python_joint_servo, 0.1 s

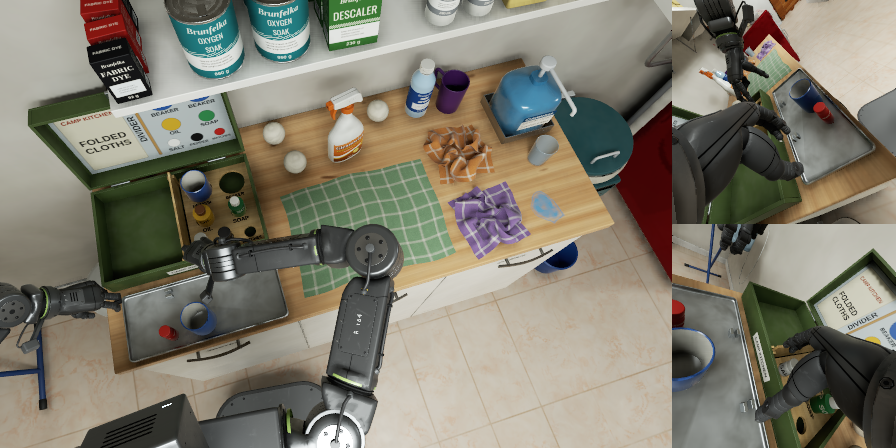R joints 102 29 -108 115 65 -46 49, 466 24 1041, 1 0 -100, 65 76 1, 81, tips 13 -11 103, 20 89 104, 6 90 106, -8 34 55, -18 33 50. L joints 103 81 -105 122 116 -59 -46, 396 247 1062, 0 0 -100, -21 98 0, 42, tips 13 -12 105, 20 -66 105, 5 -66 105, -9 -34 55, -18 -33 50. Torso joints 785. Base. Camera 117 -214 2077, 36 -7 -93, -17 -98 1
right.servo_j([1.779, 0.504, -1.891, 2.005, 1.142, -0.805, 0.858])
right.gripper.move(0.081)
right.move_thumb(0.013, -0.011, 0.103)
right.move_index(0.020, 0.089, 0.104)
right.move_middle(0.006, 0.090, 0.106)
right.move_ring(-0.008, 0.034, 0.055)
right.move_little(-0.018, 0.033, 0.050)
left.servo_j([1.800, 1.416, -1.837, 2.124, 2.021, -1.029, -0.795])
left.gripper.move(0.042)
left.move_thumb(0.013, -0.012, 0.105)
left.move_index(0.020, -0.066, 0.105)
left.move_middle(0.005, -0.066, 0.105)
left.move_ring(-0.009, -0.034, 0.055)
left.move_little(-0.018, -0.033, 0.050)
torso.move(0.785)
base.move(0.000, 0.000, 0.000)

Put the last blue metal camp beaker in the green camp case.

right.servo_j([1.772, 0.465, -1.882, 2.107, 1.073, -0.838, 0.958])
right.move_thumb(0.013, -0.011, 0.104)
right.move_index(0.020, 0.089, 0.105)
left.servo_j([1.799, 1.416, -1.839, 2.124, 2.020, -1.027, -0.796])
left.move_little(-0.018, -0.033, 0.049)
torso.move(0.786)
